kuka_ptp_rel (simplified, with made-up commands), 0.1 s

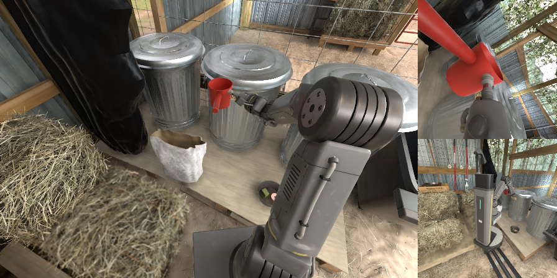R joints 33 24 19 114 112 62 -36, 621 2 711, 77 64 0, 20 -24 95, 0. Torso joints 187. Base. Head -6 48. Camera 18 144 1110, 66 -7 -74, -10 -99 0

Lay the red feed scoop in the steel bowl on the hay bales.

PTP_REL {A1 -0.11, A2 0.00, A3 -0.12, A4 0.01, A5 0.04, A6 0.05, A7 -0.01}
SET_torso({t1 8.7})
